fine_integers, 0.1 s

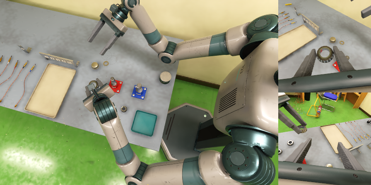R 736 -73 304, 43 72 -55, 88 -46 10, 82. L 697 95 225, 61 -49 -62, -54 -83 14, 55. Camera 370 320 1000, 12 -32 -94, -94 -34 0
73642,-7309,30431,-20528,-13311,-11913,8200,69719,9478,22529,24621,-6385,11197,5462

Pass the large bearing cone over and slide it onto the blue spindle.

68822,-2695,29511,-20829,-13363,-12226,8200,69310,7329,25421,24126,-5725,11356,4477
